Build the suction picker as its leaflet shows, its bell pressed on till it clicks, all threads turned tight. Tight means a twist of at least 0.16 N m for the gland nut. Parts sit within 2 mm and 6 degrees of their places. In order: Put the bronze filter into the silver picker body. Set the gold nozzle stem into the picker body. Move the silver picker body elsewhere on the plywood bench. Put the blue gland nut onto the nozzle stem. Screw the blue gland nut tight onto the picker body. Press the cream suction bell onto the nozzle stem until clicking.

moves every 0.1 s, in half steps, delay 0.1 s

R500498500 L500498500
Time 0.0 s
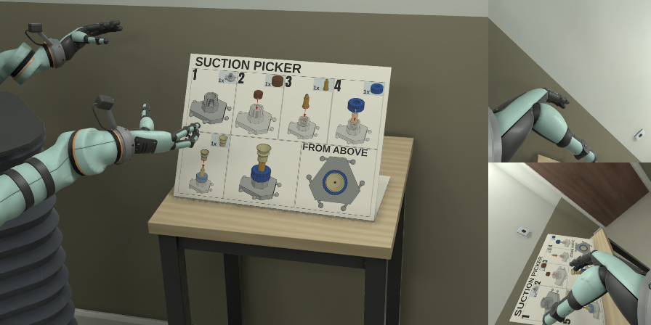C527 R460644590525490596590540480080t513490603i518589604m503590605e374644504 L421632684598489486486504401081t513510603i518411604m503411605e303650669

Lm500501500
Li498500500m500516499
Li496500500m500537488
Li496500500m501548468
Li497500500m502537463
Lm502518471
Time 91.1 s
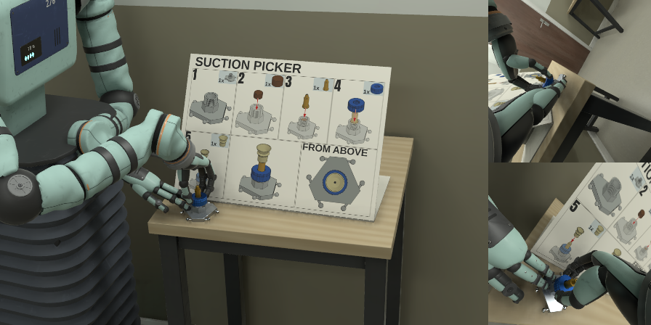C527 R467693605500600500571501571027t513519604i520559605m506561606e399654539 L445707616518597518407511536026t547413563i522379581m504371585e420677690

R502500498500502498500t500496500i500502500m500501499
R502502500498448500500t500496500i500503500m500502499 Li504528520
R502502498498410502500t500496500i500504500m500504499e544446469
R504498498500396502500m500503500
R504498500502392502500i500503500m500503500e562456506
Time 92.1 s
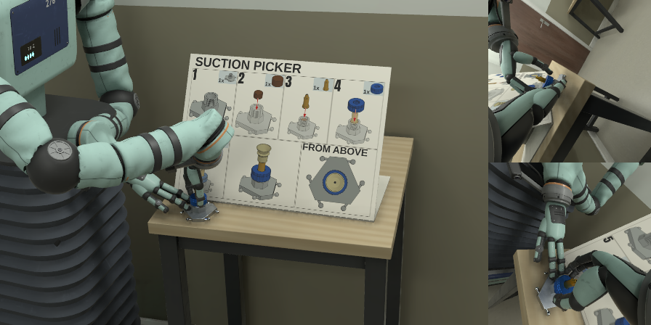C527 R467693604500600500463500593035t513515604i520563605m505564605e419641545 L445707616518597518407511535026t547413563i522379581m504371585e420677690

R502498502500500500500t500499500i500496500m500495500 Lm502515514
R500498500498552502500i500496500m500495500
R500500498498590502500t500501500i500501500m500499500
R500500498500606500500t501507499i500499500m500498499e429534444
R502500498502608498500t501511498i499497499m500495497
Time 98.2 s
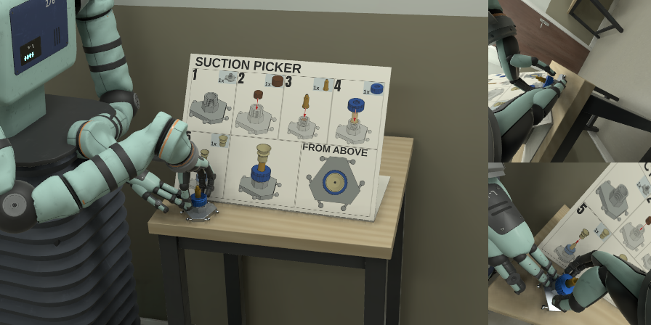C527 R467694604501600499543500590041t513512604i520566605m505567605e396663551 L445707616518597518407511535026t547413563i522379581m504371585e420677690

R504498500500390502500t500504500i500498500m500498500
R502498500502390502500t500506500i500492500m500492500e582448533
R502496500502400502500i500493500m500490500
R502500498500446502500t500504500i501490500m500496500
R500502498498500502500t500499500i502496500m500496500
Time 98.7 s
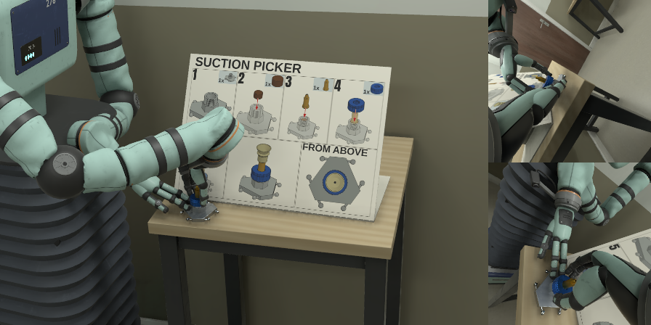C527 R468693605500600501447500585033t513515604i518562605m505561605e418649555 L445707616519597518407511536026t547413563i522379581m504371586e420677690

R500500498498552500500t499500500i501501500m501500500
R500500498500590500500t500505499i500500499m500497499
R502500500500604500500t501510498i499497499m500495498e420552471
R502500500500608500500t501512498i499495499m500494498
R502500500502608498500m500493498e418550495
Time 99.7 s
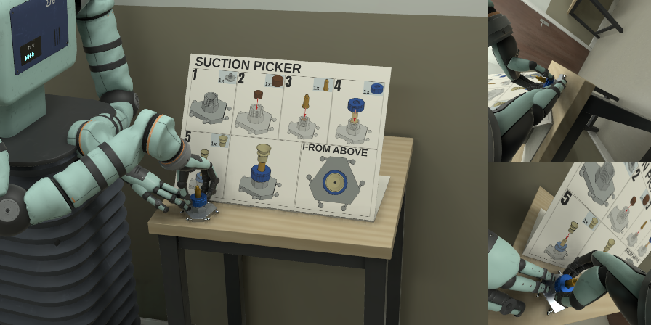C527 R468694605499600500583500556029t512518604i520559605m506561606e389669556 L445707616518597518407511536026t547413563i523379581m504371585e420677690

R502500500500448500500t500497500i500502500m500502499
R502502498500408500500t500497500i499503500m500503499e551458451
R504500498500394500500 Lm502515513
R504498498500392502500i500502500e575450482 Lm502515513
R504498500500392502500t501499500i500502500m500502500
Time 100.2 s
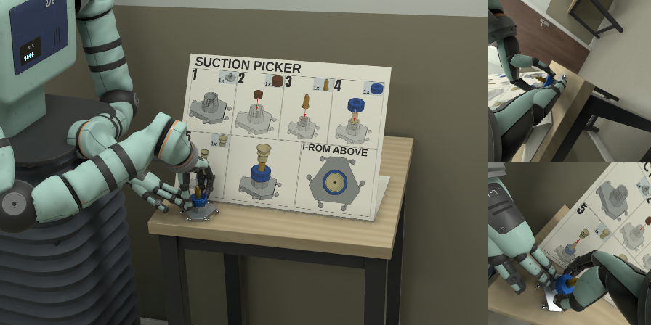C527 R467694604501600499543500590036t512515604i519562605m505564605e397662549 L445707616518597518407511536026t547413563i522379581m504371586e420677690

R504498502502392502500t501503500i501498500m500498500
R504498502502392502500t501505500i500496500m500496500
R504498500500400502500
R500500498500446502500t500499500m500496500
R502498500500500500500i501496500m500496500e500504504
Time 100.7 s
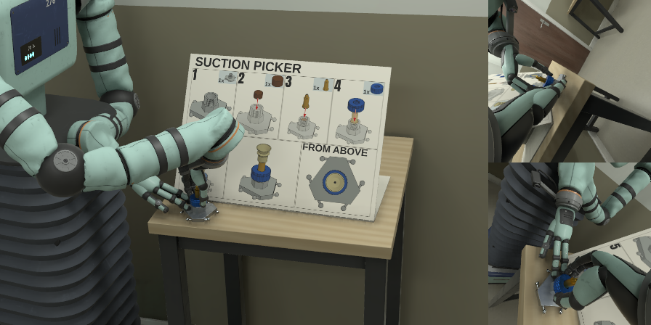C527 R468694604500600500446500584031t513517604i519560605m505562605e419648554 L445707616519597518407511536026t547413563i522379581m504371586e420677690

R500498500498552500500m500496500e463530482
R500498500500590500500t500501500i500501500m500501500
R502500498500604500500t500506500i499500500m500499500
R502500498500608500500t500511499i499498500m500497499e419548475 Li505528520
R502500498502608500500t501512498i499496499m500495498
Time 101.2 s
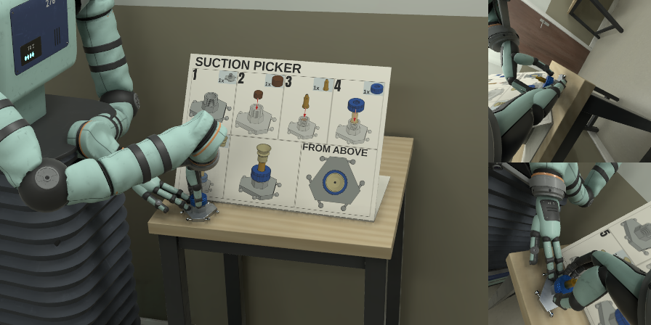C527 R467694605500600499496501600031t513516604i520559605m505560605e408655549 L445707616518597518407511536026t547413563i522379581m504371586e420677690

R502500500502600498500m500494498e430544506
R502500500502562498500t502511498i499493499m500492498
R502498500502522500500 Lm502515514
R504498500500504500500 Li505529520
Rt502509498i500494499
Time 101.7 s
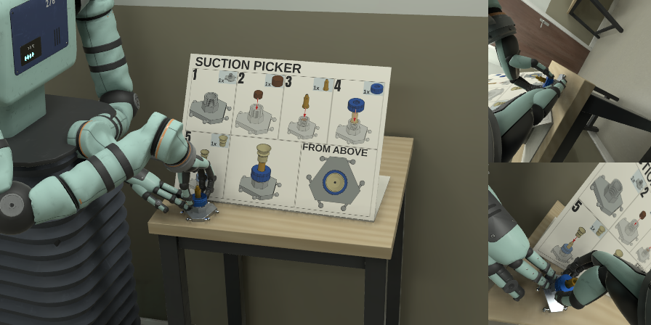C527 R467694605500600501561499579027t512519604i520558605m506560605e394664549 L445707616518597518407511536026t547413563i522379581m504371585e420677690

R502500498t501509498i500495498m500494498
hold
hold
R502500500500546500500t501507499i499496500m500495499e475522523
R502500500500584500500t500502500i500499500m500498500
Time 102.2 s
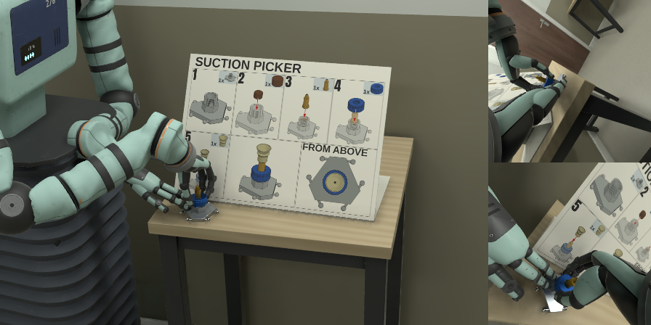C527 R468694604500600500565500576027t513519604i521558605m506560605e394664549 L445707616518597518407511536026t547413563i522379581m504371585e420677690

R500498500500554500500t500499500i500501500m500501500
R500500498500502500500t500499500i500501500m500501500
R502502498500448500500t501498500i500502500m500501500e526474466 Lm501515513
R502500498498410502500t500497500i500502500m500502500e551456453
R504498498500394502500t500495500i500506500m500505500
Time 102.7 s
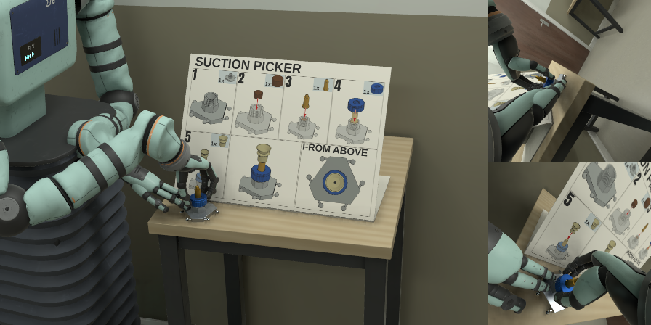C527 R467694604500600500569500573031t513517604i521560605m506562606e391666551 L445707616518597518407511536026t547413563i523379581m504371585e420677690

R504498500502392502500m500504499e573450484 Lm501515513
R504498500502392502500i499504500
R504498500502392500500t500504500i499496500m500496500 Lm502515513
R504498500502392500500t500506500m500493500
R502498502500400502500m500493500e573456548
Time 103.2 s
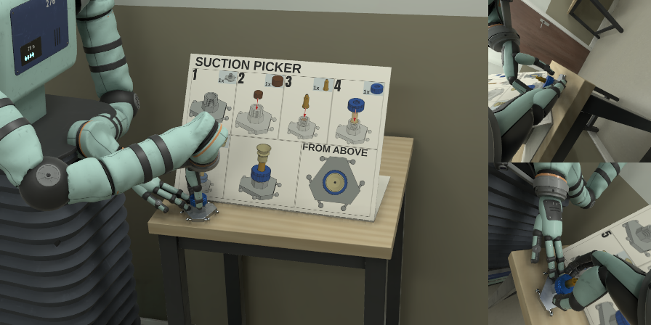C527 R468694604501600500473500596037t513515604i519566606m506565605e411653549 L445707616518597518407511536025t547413563i522379581m504371586e420677690

R500500498498444502500t500499500m500495500
R498502496498498502500t499500500i503496500m500495500
R498500498500552502500t500499500i501495500 Lm500515514
R500500498500590500500t500504500i500499500m500499500
R502500498500606500500t501509499i500498500m499497499e420548463
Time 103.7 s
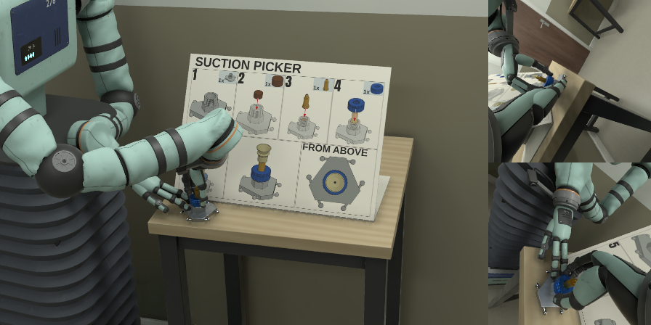C527 R467694605500600500466500594031t512515605i520559605m506558606e417649552 L445707616519597518407511536026t547413563i523379581m504371586e420677690

R502500498500608500500t501513498i499497499m499495498
R502500500500608500500i499496499m499493497e421546487
R502500500500608498500t501508499i499497499m500494498 Lm501515513
R502500500500610498500t501502500i500499500m500498500e432552530
R502498500502600498500t500498500i500501500m500500501
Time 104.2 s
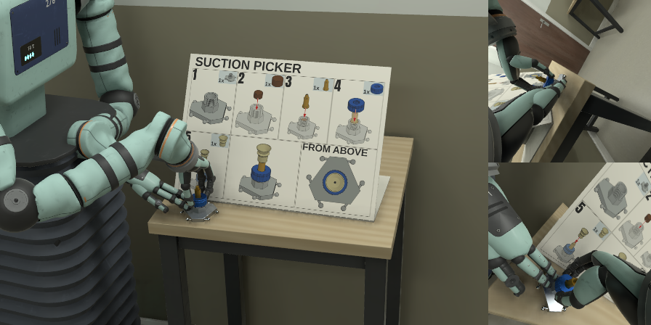C527 R467694604500600499563501577028t512519604i520559605m505560606e396661547 L445707616518597518407511536026t547413563i523379581m504371586e420677690

R502498498502556498500t500497500i500501500m500501500
R502500498500502498500t500497500i500502500m500501500
R502502500498448500500t500497500i500502500m500502499
R504500500500410502500t500495500i500506500m500506499e551454455
R504498498500394502500t501497500 Li504528520
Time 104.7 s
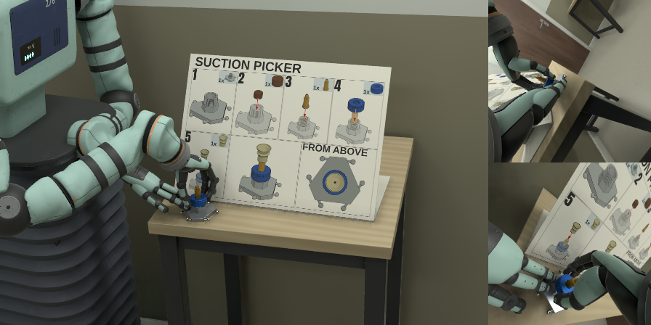C527 R467694605500600499569500573034t512515605i520562605m505563606e392665549 L445707616518597518407511536026t547413563i523379581m504371586e420677690

R504498498502392500500i500504500m500503500e571450488
R504498500502392502500i500501500
R504496500502392502500t500504500i500497500m500497500
R504498500500392502500t500506500i500492500m500491500e580456543
R504498502500400502500i500495500m500494500
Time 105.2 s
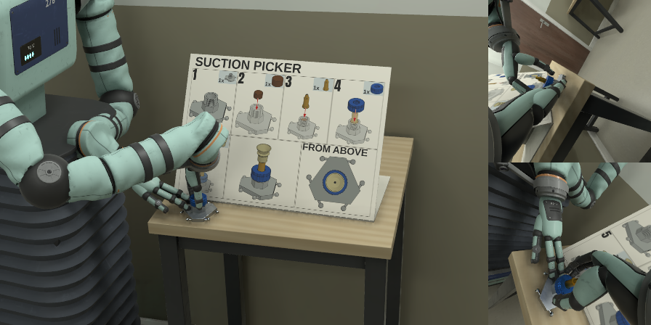C527 R467694604501600500473500596039t513514605i519566606m505566606e411651548 L445707616518597518407511536026t547413563i522379581m504371586e420677690

R502500498500444502500t500502500i501491500m500494500 Li505529520
R498502496498498500500i503500499m500499499
R498502498498552500500t501506499i501502500m500498499 Li505529520
R500500498500590502500t501510498i500501499m500497498
R500500500500606500500t501512498i500499500m500495499
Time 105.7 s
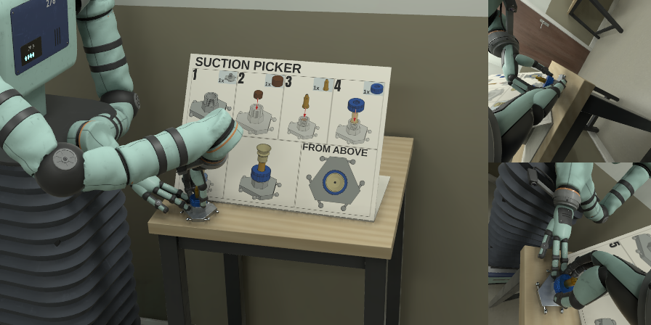C527 R468694604500600500466500594030t512518605i520561605m505560605e417648551 L445707616519597518407511536026t547413563i522379581m503371586e420677690

R500500500500610500500t501510498m500494498e418548469
R502500502502608498500t502511498i500497500m500491498 Lm501515514
R502498502502600498500i500496500e432544502
R502498500502564498500m499490498
Rm499490497
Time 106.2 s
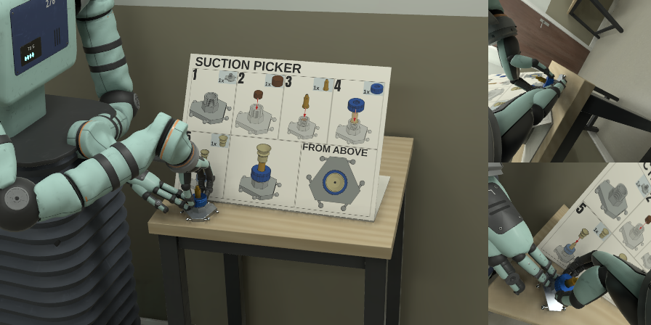C527 R467694604500600500557500582027t512520604i520560605m506560605e397660545 L445707616518597518407511536026t547413563i522379581m503371586e420677690

Lm501515513
hold
R502498500
hold
Rt500506499i500499500m500495499
Rt500501500i500501500m500499500
Rt500499500m500501500
Rt500498500i500502500m500502500 Lm502515513
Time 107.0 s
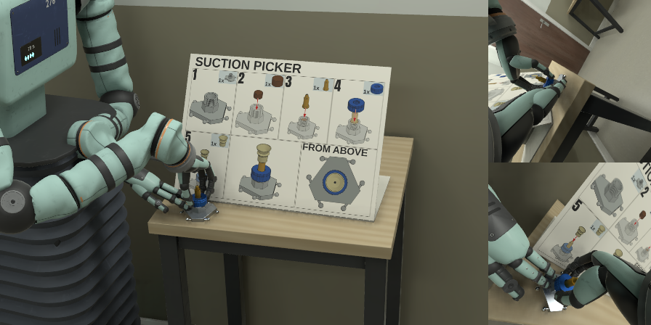C527 R468694604501600500561499579029t513519605i520560605m505561606e395661546 L445707616518597518407511536026t547413563i522379581m503371586e420677690

Rt500498500i500502500m500502500
Rt500497500i500503500m500503500 Li506529520
Rt500496500i500504500m500503500
Ri500503500
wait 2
R502500500500482502500m500500499
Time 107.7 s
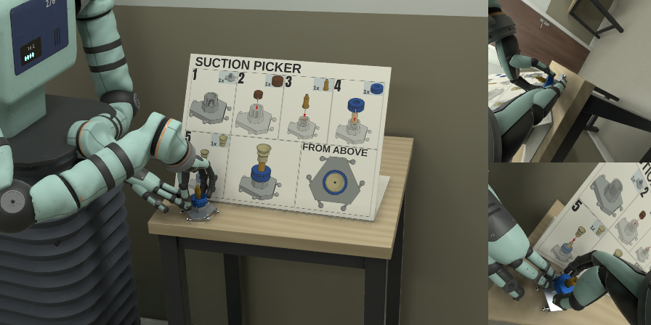C527 R468694604501600500561499579038t513514605i520565605m505565606e395661546 L445707616518597518407511536025t547413563i522379581m504371586e420677690

R502500500500446502500
R504500500500422500500 Lm502514514
R504500498500416500500e556466507
R504498498500416502500
R504498500500416502500 Lm502516515
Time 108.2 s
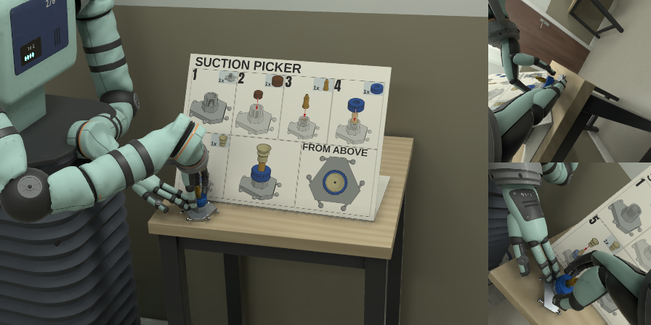C527 R467694604501600500514500599038t513514605i520565605m505565605e405654545 L445707616518597518407511535026t547413563i522379581m504371586e420677690

R504498500500436500500 Lm502518515
R502498500500470500500
R502500500500492502500
Lm501515513
Lm501514512
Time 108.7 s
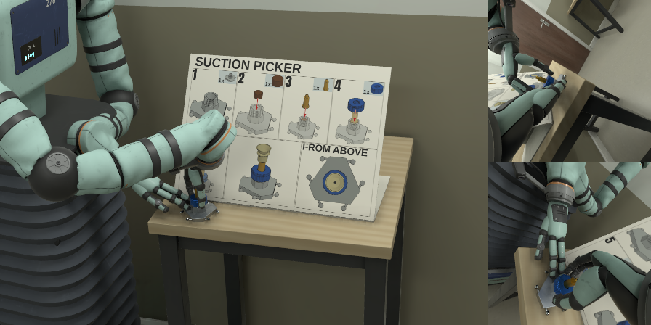C527 R468693604500600500468500595038t513514605i519565605m505565605e415648549 L445707616519597518407511536025t547413563i523379581m504371586e420677690

Rt500502500i500499500
Rt500508499i500497500m500497500
Rt500505500i501495500m500495500
R500502498t500505500m500490500
Rt500499500i501496500m500496500
Ri500496500m500501500
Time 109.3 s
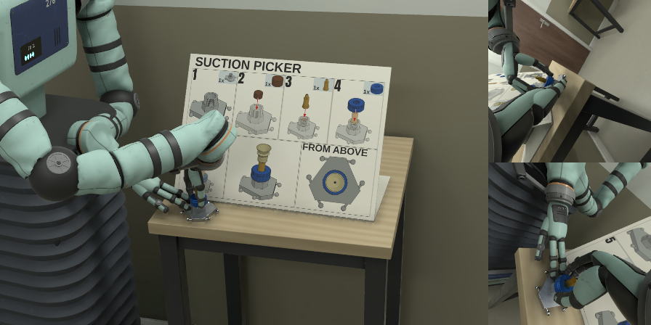C527 R468694604500600500468500595029t512518605i520560605m505560605e415648549 L445707616519597518407511535025t547413563i522379581m503371586e420677690

R502500500i500495500
Rt501506499i499498499m500496499
Rt501514497i499495498m500492498
hold
R502498500500512500500t501511498
R502498500500536500500t501512498 Lm502514513
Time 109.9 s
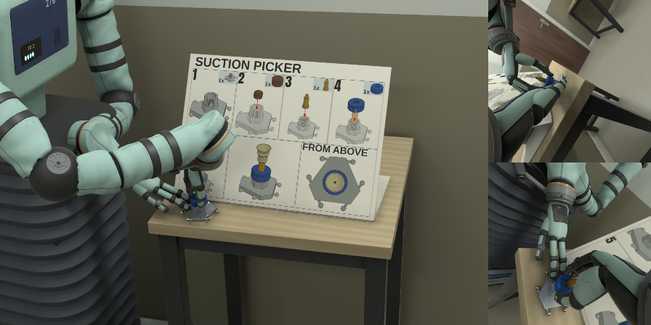C527 R468694604500600500470500595027t512519604i520557605m505559605e415649549 L445707616518597518407511535026t547413563i523379581m503371586e420677690

R502500500500550500500t501515497i499494499m500492498
R502500498500554500500
R502498498502554500500t501514497e459526487
R502498500502554500500t502515496i499493498m500491497
R502500500500540500500t502516496i499491498m499489497
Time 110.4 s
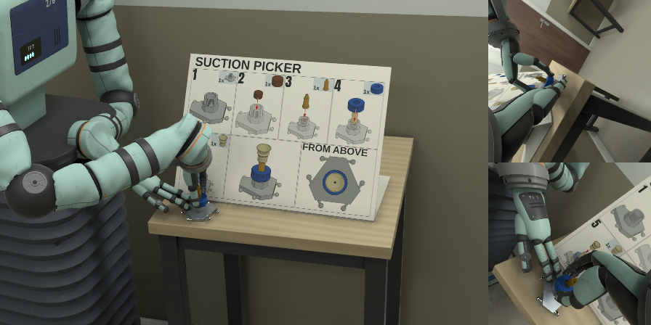C527 R468694604500600500518500598026t512519604i520558605m505560605e406654544 L445707616518597518407511535026t547413563i523379581m504371585e420677690

R502500500500518500500t502514496i499493498m499491497
Rt502513497
R502498498
Rt501514497i499494499
Rt501515496
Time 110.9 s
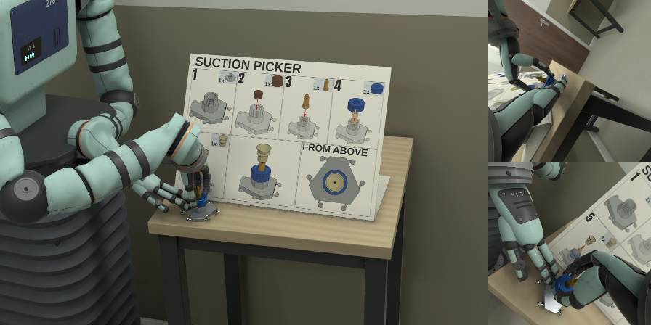C527 R467694605500600500530500595026t513519604i520557605m505559605e402656544 L445707616518597518407511535026t547413563i523379581m504371585e420677690

Rt501516496i499493498m500491497
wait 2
Rt501517496i499492498m500490497
Rt500509498i500496499m500495498
Rt500499500i500500501m500499500
Ri500501500m500501500
Rt500498500i500502500m500502500
Rt500498500m500502500
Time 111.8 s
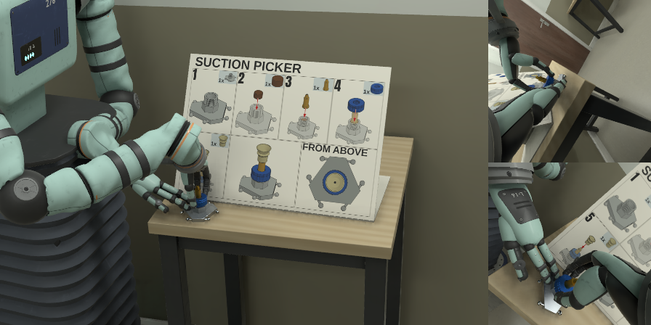C527 R468694604500600500530500595030t513518604i520559605m505561606e402656544 L445707616518597518407511535026t547413563i523379581m504371585e420677690

R502500500t500497500i500503500m500503500
Rt500496500i500505500m500504500
Rt500497500m500503500 Lm501515514
hold
hold
hold
